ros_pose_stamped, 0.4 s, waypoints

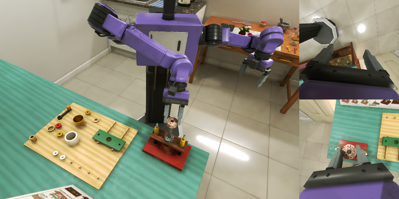R 551 0 1033, 50 -8 -86, -17 -99 0, 42. L 291 409 1051, 0 0 -100, 87 50 0, 94. Base. Camera 978 -98 1553, -72 1 -69, 0 100 2
right_pose: {position: {x: 0.5506, y: -0.0002, z: 1.0330}, orientation: {x: 0.962, y: -0.083, z: 0.259, w: 0.022}}
right_gripper: {position: 0.0422}
left_pose: {position: {x: 0.2905, y: 0.4095, z: 1.0508}, orientation: {x: 0.500, y: 0.866, z: -0.001, w: 0.001}}
left_gripper: {position: 0.0940}
base: {forward: 0.0000, left: 0.0000, turn_left: 0.000}

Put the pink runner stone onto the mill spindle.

right_pose: {position: {x: 0.5501, y: -0.0010, z: 1.0215}, orientation: {x: 0.962, y: -0.083, z: 0.259, w: 0.022}}
right_gripper: {position: 0.0322}
left_pose: {position: {x: 0.2904, y: 0.4092, z: 1.0509}, orientation: {x: 0.500, y: 0.866, z: -0.001, w: 0.001}}
base: {forward: 0.0002, left: 0.0000, turn_left: 0.000}
